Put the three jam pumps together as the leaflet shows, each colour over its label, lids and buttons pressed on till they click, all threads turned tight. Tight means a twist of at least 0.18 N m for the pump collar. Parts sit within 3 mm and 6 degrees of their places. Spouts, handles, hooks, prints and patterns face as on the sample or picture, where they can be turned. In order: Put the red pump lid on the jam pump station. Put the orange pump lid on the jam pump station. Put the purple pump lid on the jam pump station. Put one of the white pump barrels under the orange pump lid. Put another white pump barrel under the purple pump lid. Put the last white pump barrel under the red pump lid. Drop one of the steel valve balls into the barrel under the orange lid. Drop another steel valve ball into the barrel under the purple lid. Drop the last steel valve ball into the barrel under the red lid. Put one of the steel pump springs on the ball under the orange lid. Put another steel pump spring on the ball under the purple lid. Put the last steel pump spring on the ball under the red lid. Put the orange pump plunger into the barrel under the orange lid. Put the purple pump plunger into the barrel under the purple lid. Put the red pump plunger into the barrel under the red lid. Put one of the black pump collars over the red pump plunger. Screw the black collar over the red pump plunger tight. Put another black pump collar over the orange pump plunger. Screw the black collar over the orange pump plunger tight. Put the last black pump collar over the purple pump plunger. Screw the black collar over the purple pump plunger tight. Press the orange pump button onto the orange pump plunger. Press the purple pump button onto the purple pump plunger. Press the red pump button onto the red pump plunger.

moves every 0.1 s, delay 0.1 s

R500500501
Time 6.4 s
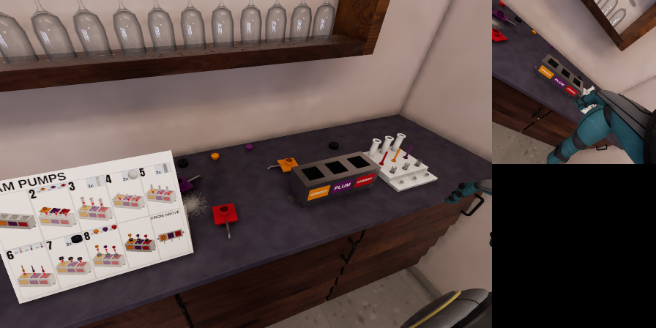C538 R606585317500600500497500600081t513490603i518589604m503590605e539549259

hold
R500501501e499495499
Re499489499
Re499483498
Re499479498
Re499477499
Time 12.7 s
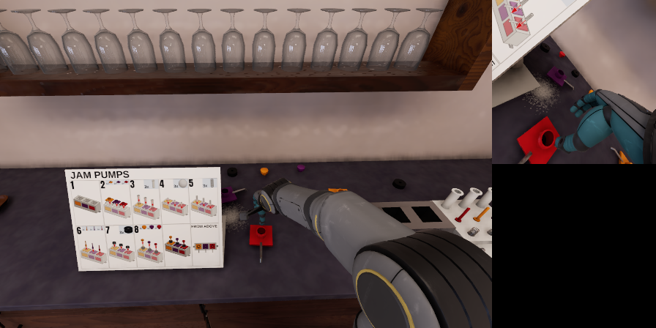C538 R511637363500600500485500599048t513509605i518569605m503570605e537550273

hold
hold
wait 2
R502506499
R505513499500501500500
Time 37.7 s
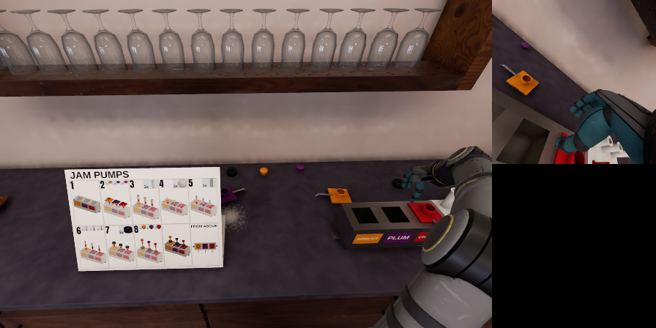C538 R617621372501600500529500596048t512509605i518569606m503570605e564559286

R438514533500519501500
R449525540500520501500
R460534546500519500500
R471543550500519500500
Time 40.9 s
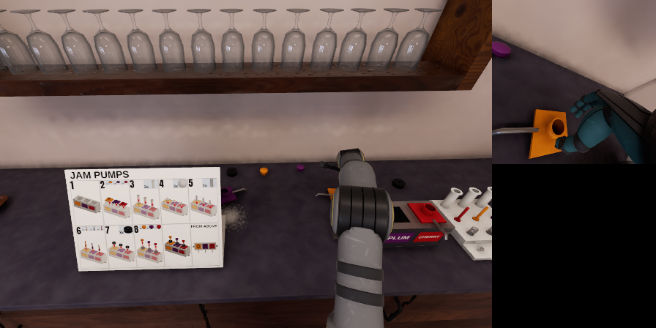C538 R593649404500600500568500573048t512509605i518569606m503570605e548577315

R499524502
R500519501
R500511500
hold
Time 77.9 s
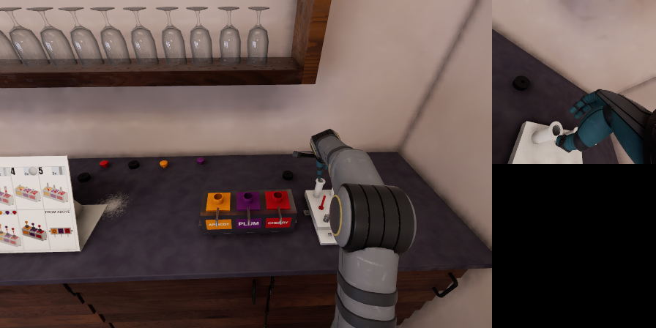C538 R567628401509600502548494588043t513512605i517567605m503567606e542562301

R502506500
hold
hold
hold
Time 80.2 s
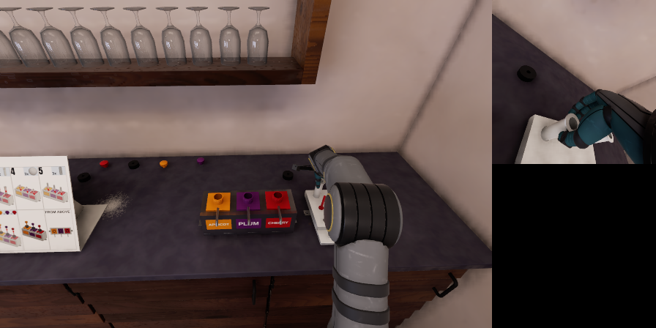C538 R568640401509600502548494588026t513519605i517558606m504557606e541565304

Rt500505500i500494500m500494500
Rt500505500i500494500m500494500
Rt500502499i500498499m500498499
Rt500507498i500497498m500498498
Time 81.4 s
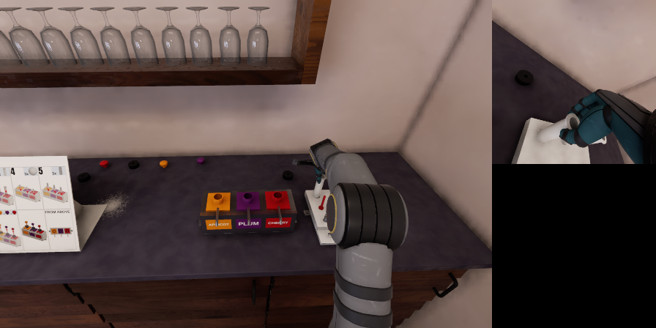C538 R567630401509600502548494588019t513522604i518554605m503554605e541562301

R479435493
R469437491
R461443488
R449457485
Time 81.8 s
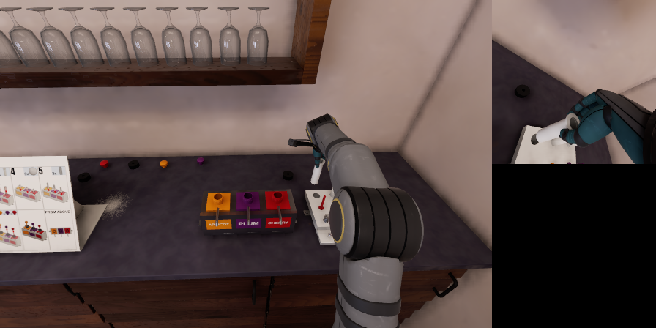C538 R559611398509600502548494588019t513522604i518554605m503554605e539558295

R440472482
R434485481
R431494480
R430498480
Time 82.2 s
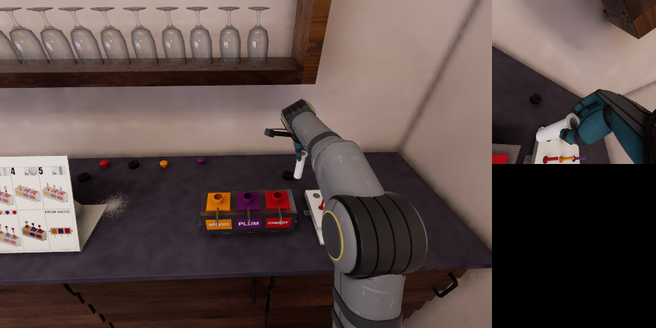C538 R539604393509600502548494588019t513522604i518554605m503554605e534555290

R430499479
R430500479
R430500479
R430500480
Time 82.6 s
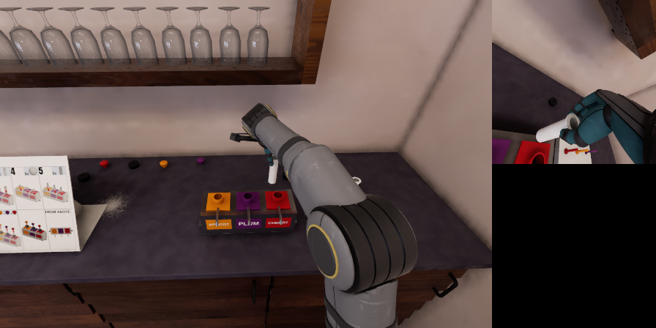C538 R517604387509600502548494588019t513522604i518554605m503554605e529555288

R430499480
R430500480
R432499480
R438500481
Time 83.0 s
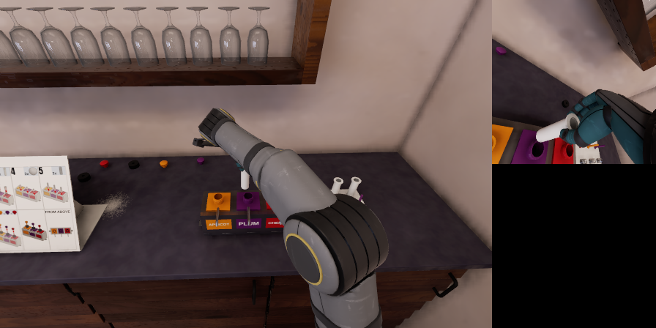C538 R495604381509600502548494588019t513522604i518554605m503554605e523557289

R447500484
R462504488
R475507493
hold
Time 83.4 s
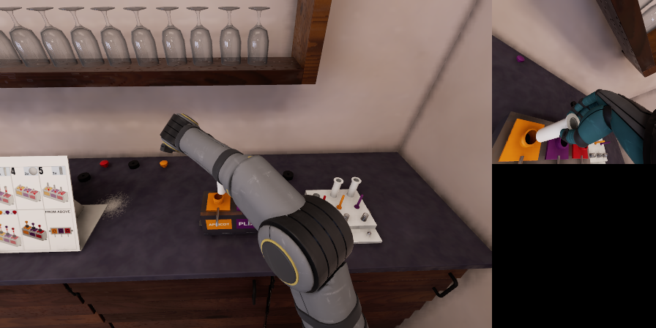C538 R480605376509600502548494588019t513522604i518554605m503554605e517560291

R495504499
hold
R501500500
hold
hold
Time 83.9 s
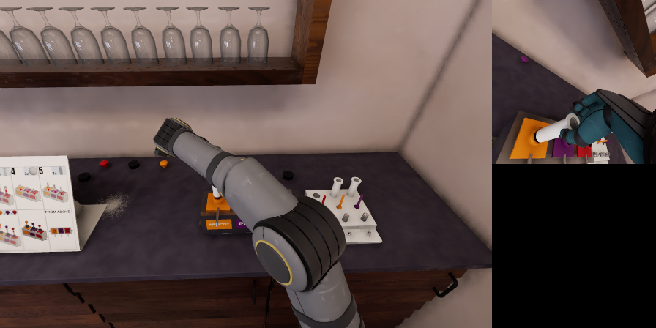C538 R479606376509600502548494588019t513522604i518554605m503554605e516560291

hold
hold
R502499501
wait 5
R501503501501500499500
R501508501501500498500
R501513501
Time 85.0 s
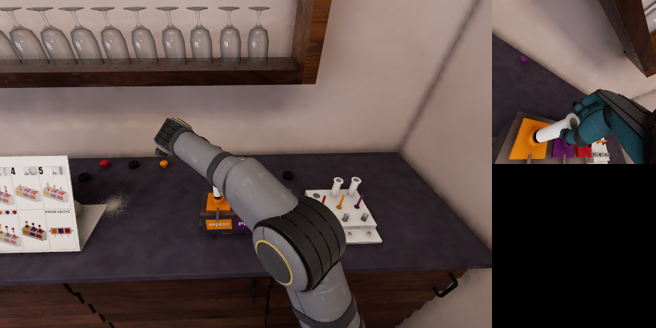C538 R479607376510599502548493588019t513522604i518554605m503554605e516560292

R501517500
R501524500
R501532500
R501540500
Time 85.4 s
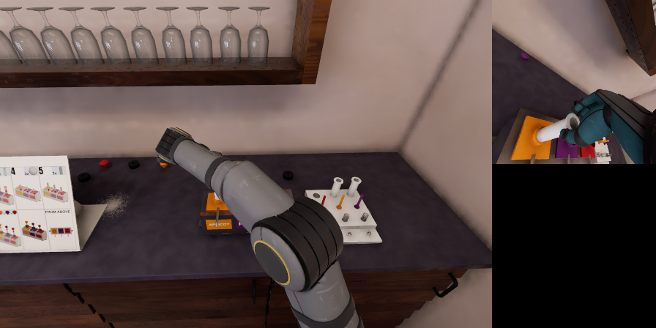C538 R479613377511599503548492588019t513522604i518554605m503554605e515561292

R501544500
R501539500
R501530500
R501518500
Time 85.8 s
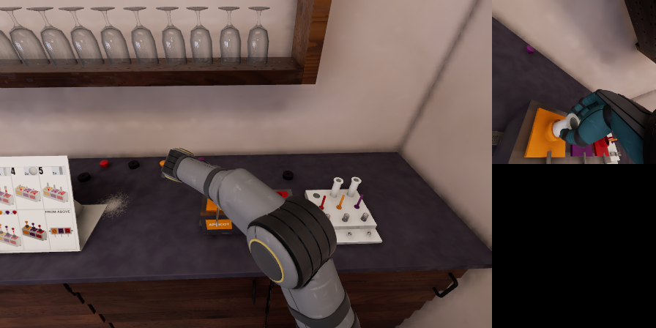C538 R479626376511599503547492588019t513522604i518554605m503554605e514562293

hold
hold
hold
hold
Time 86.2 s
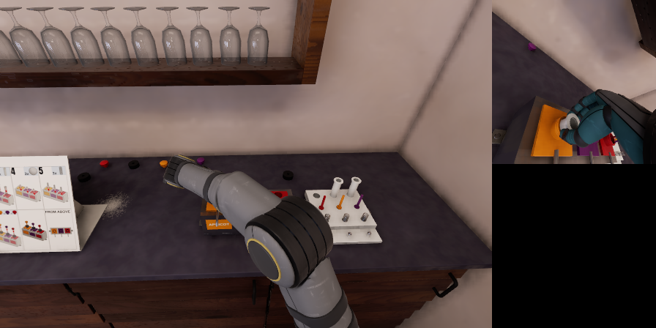C538 R479628376511599503547492588019t513522604i518554605m503554605e513563293

R501500501t501507499m500497500
R501501501t500502500i500499500m500499500
R501503501t500499500i500501500m500501500
R501503500t500499500i500501500
R501503500t500498500i500502500m500502500
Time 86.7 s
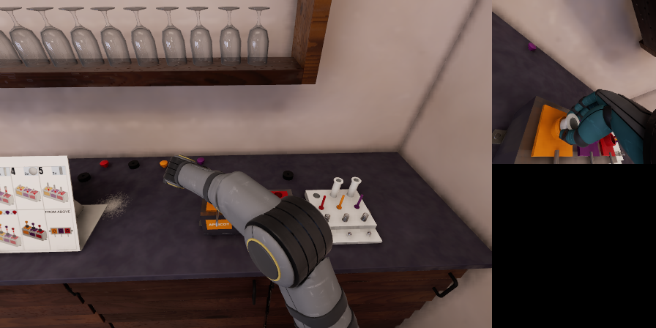C538 R479629377511599503548492588021t513521605i518555605m503555606e513563294

Rt500497500i500502500m500503500
Rt500493500i500507500m500507500
Rt500489500i500509500m500509500
Rt500489500i500508500
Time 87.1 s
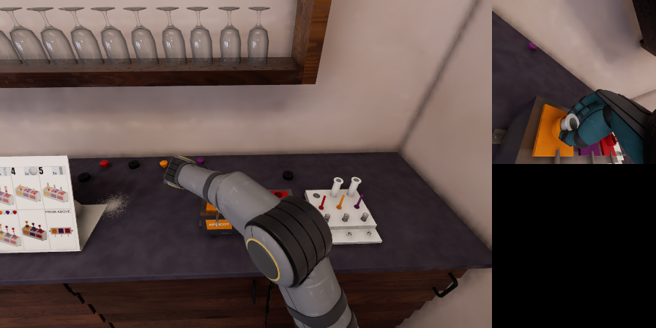C538 R479629377511599502548493588030t513517604i518559605m503560606e513563294

Rt500494500
Rt500501500m500502499
hold
hold
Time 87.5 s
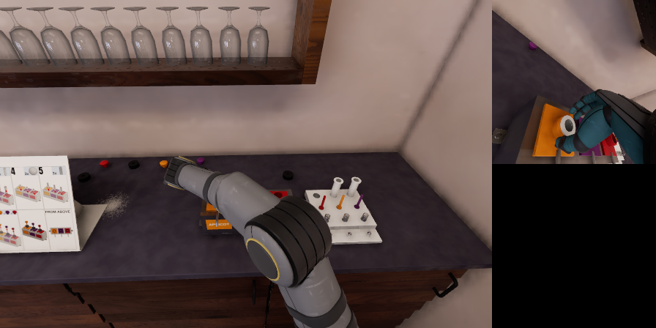C538 R479629377511599503548493588042t513511604i518565605m503565605e513563294

hold
Rt500501500
R502495500t500499500i500502500m500501500
R503486500
R510476502
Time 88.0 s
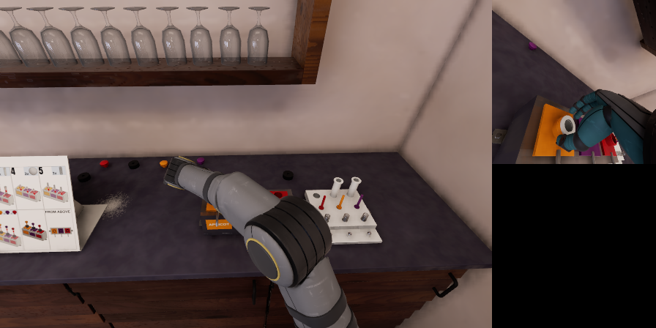C538 R479629376511599503547492588041t513512604i518566605m503566605e514563293

R524470506
R542472511
R557481514
R567490517
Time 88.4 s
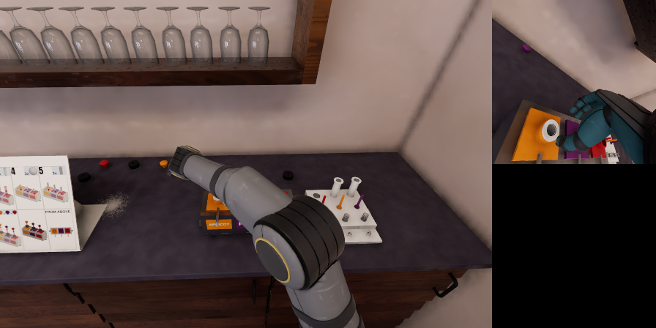C538 R487621378511599503547492588043t513512604i518567605m503567605e519559291

R572497517
R574499518500500501500
R574499518
R574499518
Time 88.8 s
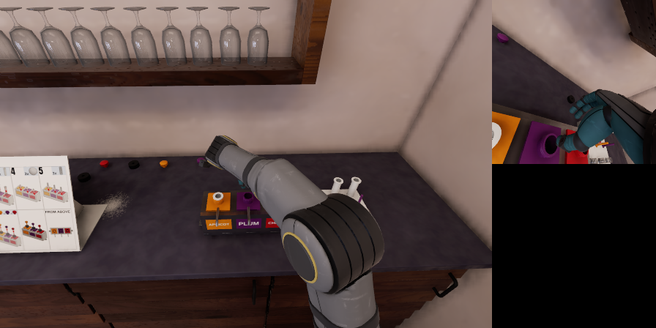C538 R508619384510599503547493588043t513512604i518567605m503567605e527556289

R574500518
R574500518
R574500518
R574500518
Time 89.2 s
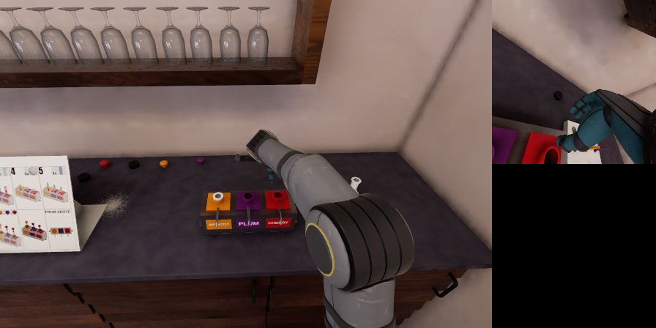C538 R531619389510599502547493588043t513512604i518567605m503567605e532555289

R574500518
R574499518500500500500
R574499518
R574502518
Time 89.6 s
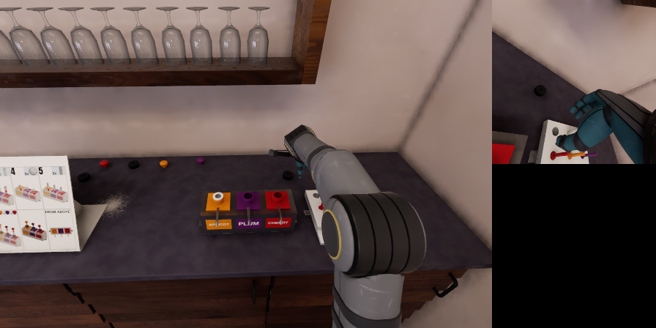C538 R554619394510600502547494588043t513512604i518567605m503567605e538557293

R572507518e529514521
R566514516
R554524513500500501500
R540528510
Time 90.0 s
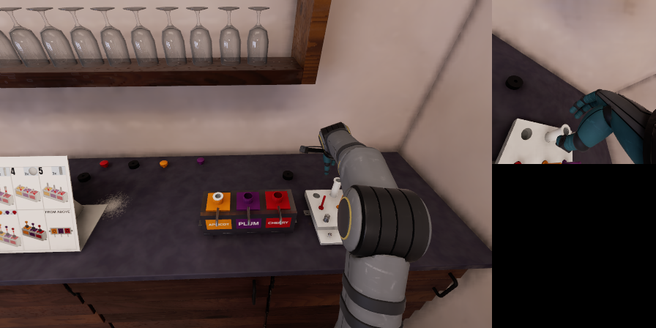C538 R576622399510600502547494588043t513512604i518567605m503567605e546561300

R525527506
R515521503
hold
hold
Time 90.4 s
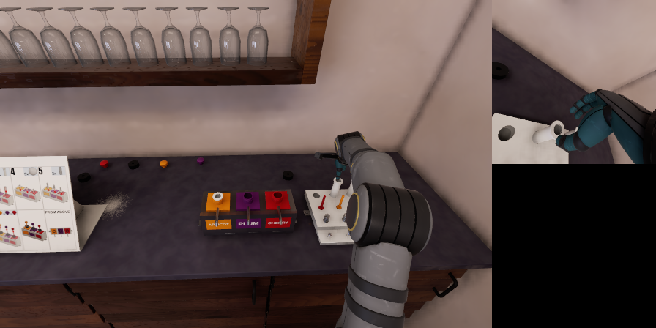C538 R584630401509600502547494588043t513512604i518567605m503567605e550565303

hold
hold
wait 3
R499500501
hold
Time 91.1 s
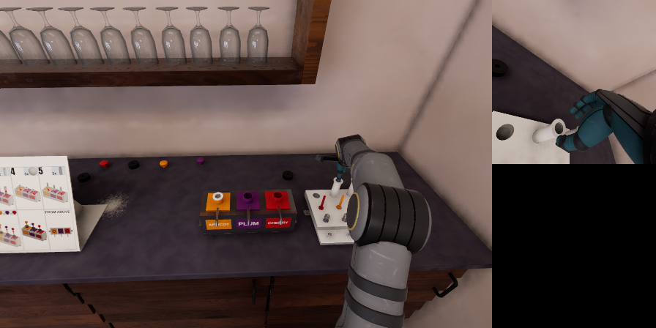C538 R584631401509600502547494588043t513512604i518567605m503567605e550565303

hold
hold
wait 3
R500506500
R500512500
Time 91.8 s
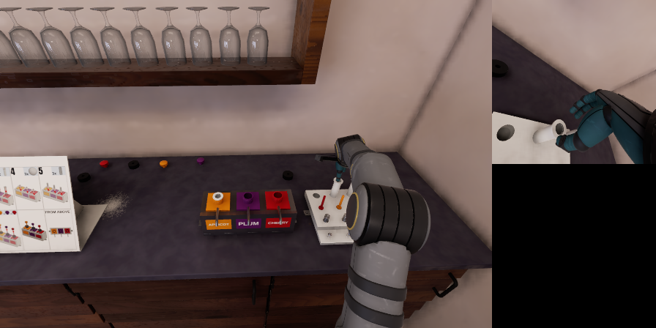C538 R584631401509600502547494588043t513512604i518567605m503567605e550565303

R500519500
R500522500
R500520500
R500516500
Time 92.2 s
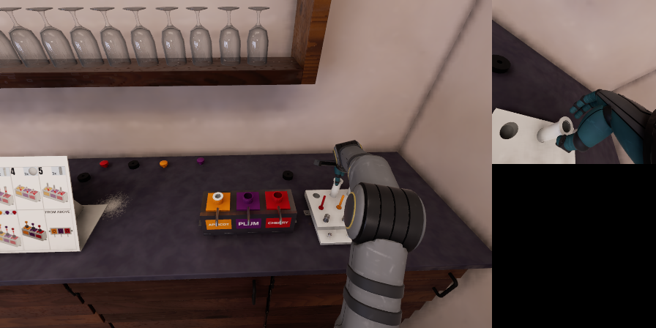C538 R584637401509600502547494588043t513512604i518567605m503567605e549566305

R500510500
hold
hold
R501500500t500503500i500497500m500498500
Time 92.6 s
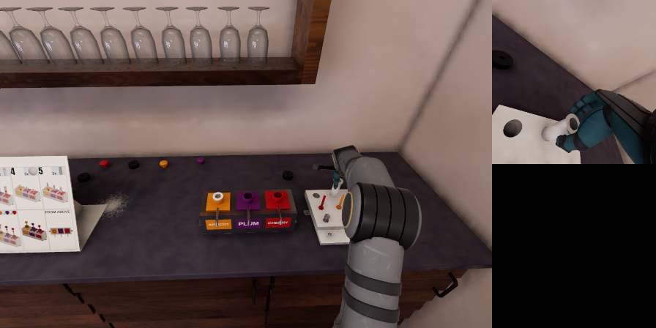C538 R584640401509600502547494588043t513512604i518567605m503567605e549567306

Rt500505500i500495500m500495500
Rt500505500i500495500
Rt500505500i500495500m500496500
Rt500504500i500495500m500496500
Rt500504500i500495500m500496500
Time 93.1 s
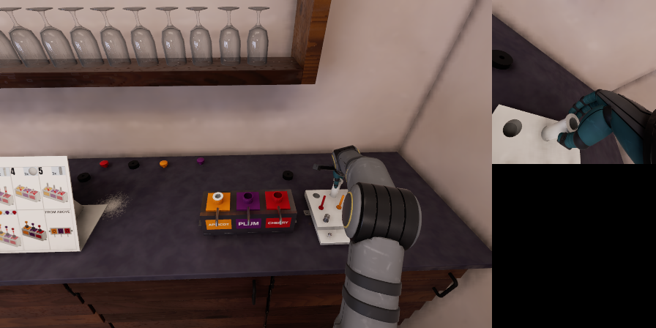C538 R584640401509600502547494588032t513517605i518561605m503561605e549567306

Rt500504500i500495500m500496500
Rt500504500i500494500m500496500
Rt500504500i500494500m500496500
Rt500505500i500494500m500496500
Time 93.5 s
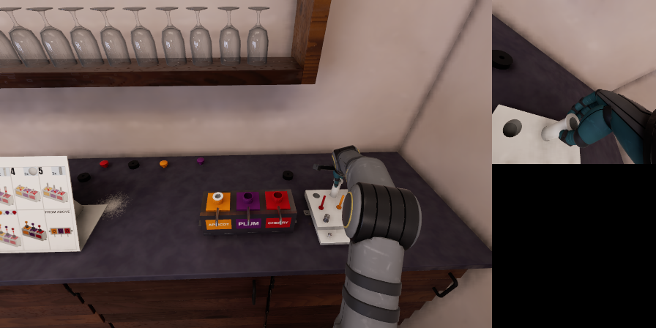C538 R584640401509600502547494588023t513521605i518555606m503557605e549567306

Rt500500499i500500499m500496501
Rt500503499i500497499m501500500
Rt501507498i499495498m500499499
Rt501512497i499492498m500499498
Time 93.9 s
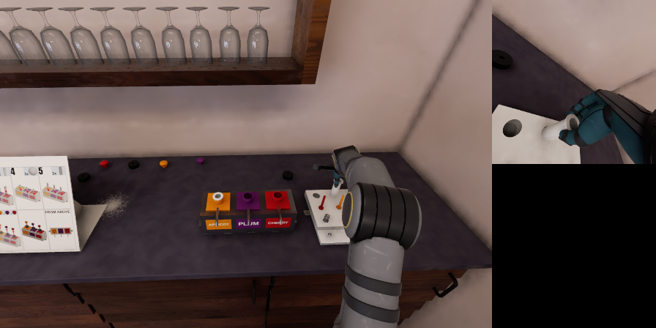C538 R584640401509600502547494588021t513521604i518554605m504555606e549567306

Rt501511498m500498499
hold
Rm500497499
hold
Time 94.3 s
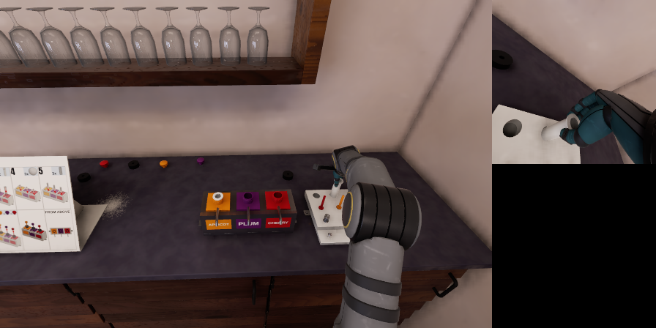C538 R584640401509600502547494588019t513523604i517553605m504555605e549567306

hold
R500489500
R499477500
R495459498
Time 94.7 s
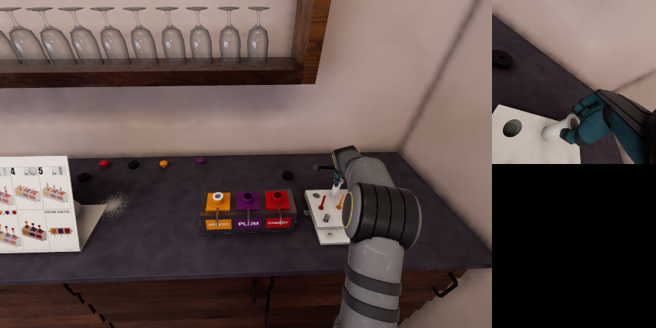C538 R584638401509600502547494588019t513523604i517553605m503555605e549566305

R490447496
R483436495
R477433493
R467436490
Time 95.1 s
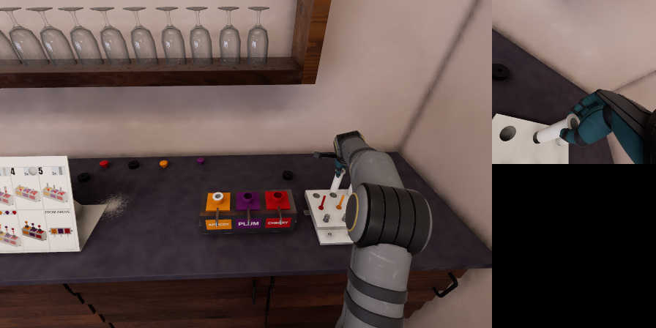C538 R581622401509600502547494588019t513523604i517553605m503555605e547562300

R457444486
R445459482
R436475480
R431488478
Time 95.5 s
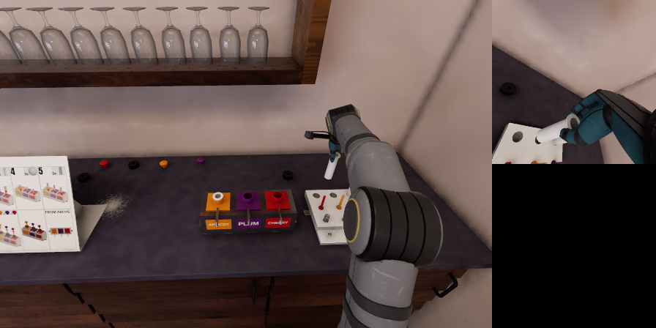C538 R567606396509600502547494588019t513523604i517553605m503555605e542556292

R428495478
R428498477
R428499477
R428500477
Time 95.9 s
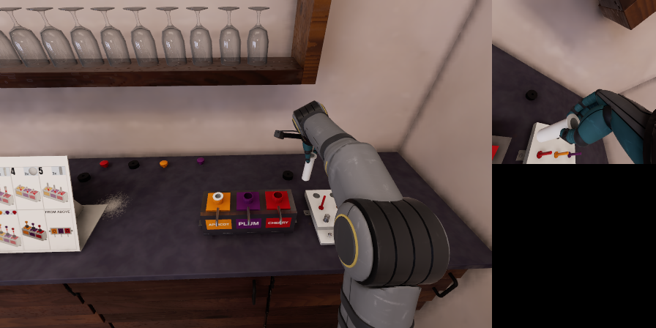C538 R545604390509600502547494588019t513523604i517553605m503555605e536553286

R428500477
R428500477
R429500478
R435500480
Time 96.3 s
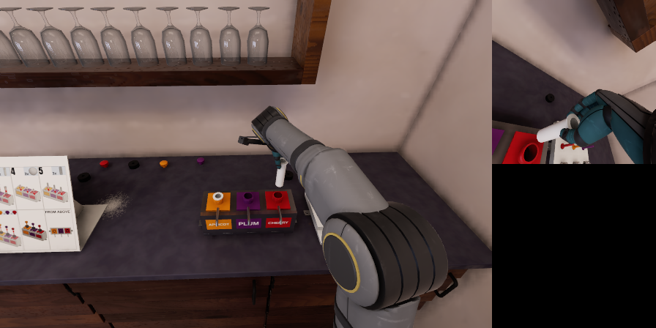C538 R522604383509600502548494588019t513523604i517553605m503555605e532553283

R444500482
R459503487
R474506491
R487507496
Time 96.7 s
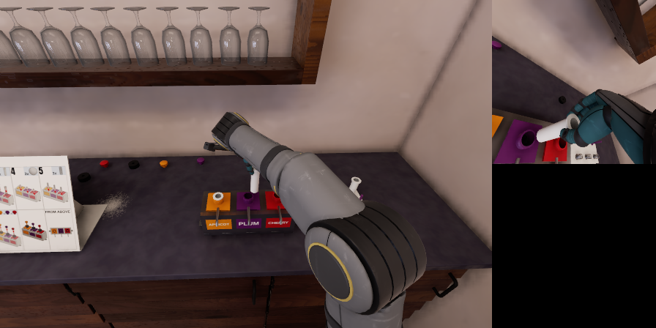C538 R505604378509600502548494588019t513523604i517553605m503555605e529553284

hold
hold
R500500500
hold
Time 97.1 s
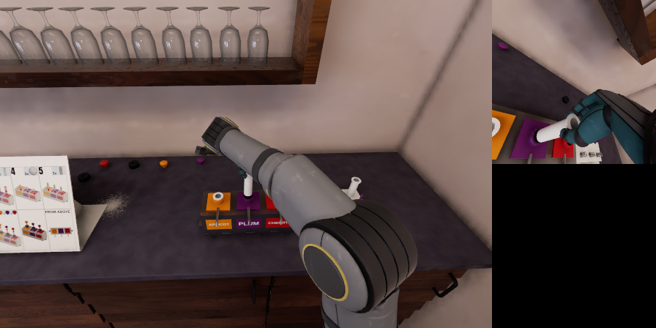C538 R502606377509600502548494588019t513523604i517553605m503555605e528554284

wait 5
Rt500509498i500493498
R502500501
hold
hold
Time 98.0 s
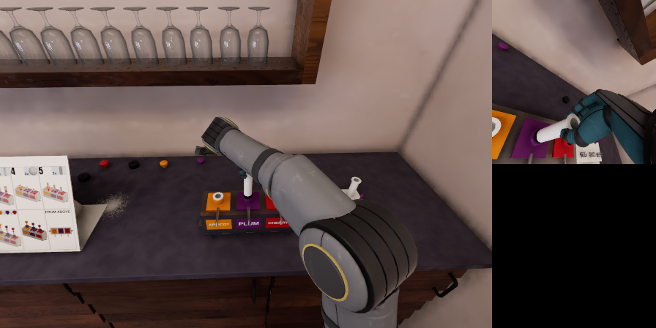C538 R502606377509600502547494588019t512523604i518553605m503555605e528554284

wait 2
R500503501500500499500
R500506502501500498500
R500510502
R500513501
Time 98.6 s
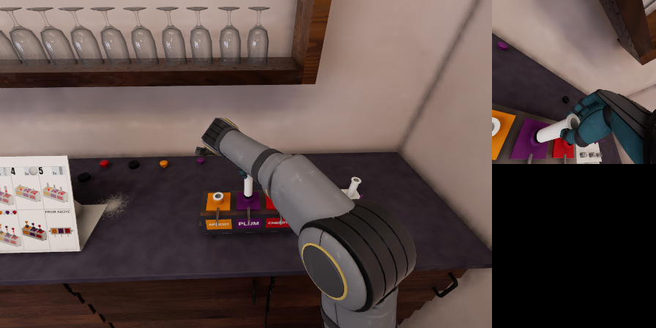C538 R502607377510599502547493588019t512523604i518553605m503555605e528554285

R501517500
R501522500
R501529501
R501536501
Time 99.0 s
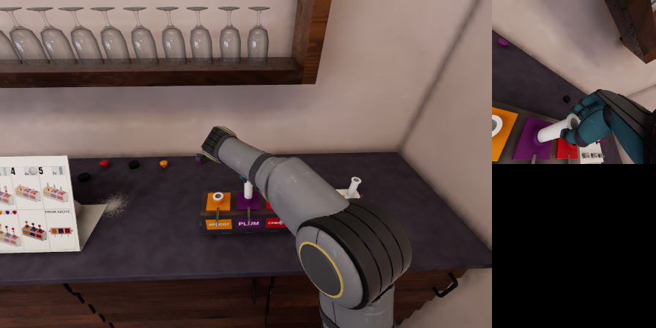C538 R502612377511599503547492588019t512523604i518553605m503555605e527554285

R501539500
R501537500
R501530500
R501522500
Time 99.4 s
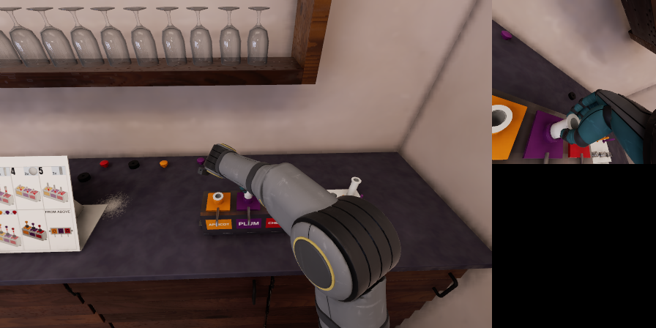C538 R502624377511599503547492588019t512523604i518553605m503555605e526556288

hold
R501506500
hold
hold
